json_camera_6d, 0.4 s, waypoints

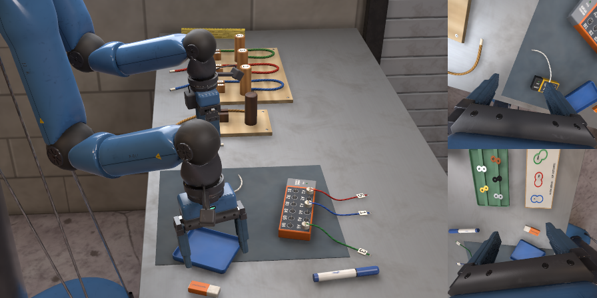R -16 184 1154, 13 87 47, -96 23 -17, 94. L -36 -39 1546, 8 86 50, 27 46 -84, 94. Base. Camera 1769, -1 -84 -54
{"right": {"position": [-0.016, 0.184, 1.154], "rotation": [0.252, 0.428, -0.868, -0.960, 0.226, -0.167], "gripper": 0.094}, "left": {"position": [-0.036, -0.039, 1.546], "rotation": [0.958, -0.204, 0.201, 0.275, 0.462, -0.843], "gripper": 0.094}, "base": [0.000, 0.000, 0.000]}

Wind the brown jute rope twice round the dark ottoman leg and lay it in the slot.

{"right": {"position": [-0.016, 0.185, 1.153], "rotation": [0.252, 0.429, -0.868, -0.960, 0.227, -0.166], "gripper": 0.094}, "left": {"position": [-0.026, -0.068, 1.597], "rotation": [0.868, -0.484, -0.111, 0.142, 0.456, -0.878], "gripper": 0.054}, "base": [0.000, 0.000, 0.000]}
